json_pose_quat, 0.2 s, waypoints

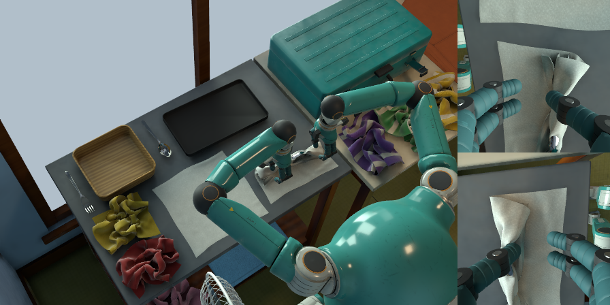R 456 -113 865, -1 1 -100, -100 1 1, 27, tips 0 -22 145, 12 22 147, -12 22 146. L 461 61 864, 0 0 -100, 100 -1 0, 24, tips 0 21 145, 12 -20 147, -12 -20 146. Base. Camera -211 707 2466, 43 -29 -85, -53 -85 2
{"right": {"position": [0.456, -0.113, 0.865], "rotation": [0.001, -0.702, 0.712, 0.007], "gripper": 0.027, "thumb": [0.000, -0.022, 0.145], "index": [0.012, 0.022, 0.147], "middle": [-0.012, 0.022, 0.146]}, "left": {"position": [0.461, 0.061, 0.864], "rotation": [0.001, -0.712, -0.702, -0.001], "gripper": 0.024, "thumb": [0.000, 0.021, 0.145], "index": [0.012, -0.020, 0.147], "middle": [-0.012, -0.020, 0.146]}, "base": [0.000, 0.000, 0.000]}

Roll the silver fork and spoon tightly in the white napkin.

{"right": {"position": [0.437, -0.115, 0.854], "rotation": [-0.006, -0.702, 0.712, 0.014], "gripper": 0.022, "thumb": [0.000, -0.019, 0.144], "index": [0.012, 0.019, 0.146], "middle": [-0.012, 0.019, 0.147]}, "left": {"position": [0.442, 0.063, 0.853], "rotation": [0.008, -0.712, -0.702, 0.006], "gripper": 0.022, "thumb": [0.000, 0.019, 0.145], "index": [0.012, -0.019, 0.147]}}
